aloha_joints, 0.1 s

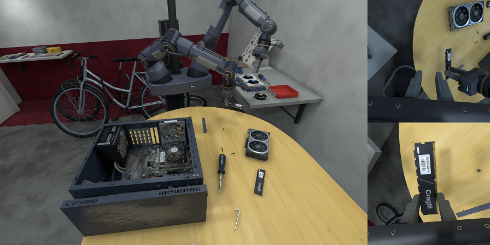R joints -23 74 22 60 -22 65 8, 471 172 128, -23 21 -95, 61 -73 -30, 32. L joints 11 14 -14 97 6 58 3, 448 345 279, 18 -29 -94, 48 -81 34, 25. Torso joints 534. Base. Camera 1255 -338 633, -78 23 -58, 31 95 -5
[0.184, 0.247, -0.244, 1.694, 0.100, 1.019, 0.046, 0.22, -0.408, 1.292, 0.380, 1.048, -0.392, 1.134, 0.133, 0.29, 0.534, 0.000, 0.000, 0.000]

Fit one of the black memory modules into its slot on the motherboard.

[0.158, 0.214, -0.197, 1.800, 0.233, 0.935, 0.093, 0.22, -0.270, 1.227, 0.475, 1.065, -0.273, 1.249, 0.041, 0.00, 0.534, 0.000, 0.000, 0.000]
